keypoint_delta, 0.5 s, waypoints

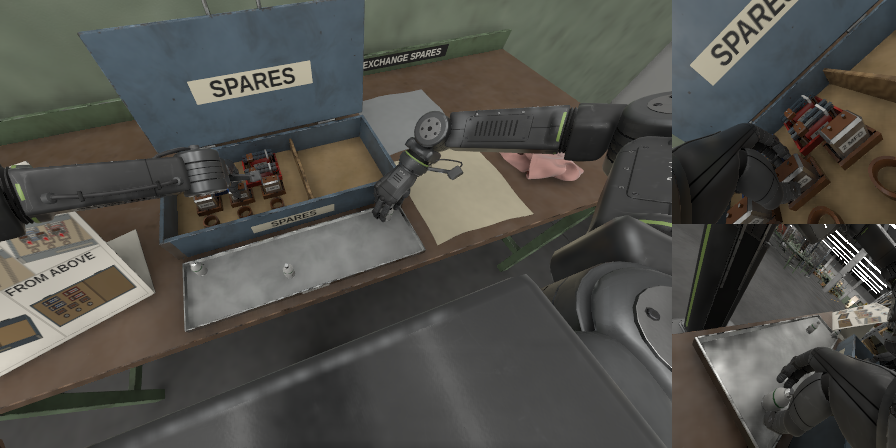R 129 507 350, -1 100 0, -79 -1 -61, 35, tips 13 16 105, 20 64 105, 5 63 105, -8 34 56, -18 33 49. L -241 479 397, 0 100 7, 32 6 -94, 21, tips 12 -22 104, 20 -55 105, 4 -55 106, -9 -36 47, -18 -35 42. Base. Head -20 58. Camera 541, 0 85 53, 100 0 0

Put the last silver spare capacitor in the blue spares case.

R500500500486500490514500511t500509500i500490500m500490500r500500500l500500500 L501500499502500493496499508t500503500i500496500m500496500r500500500l500500500 B499500500
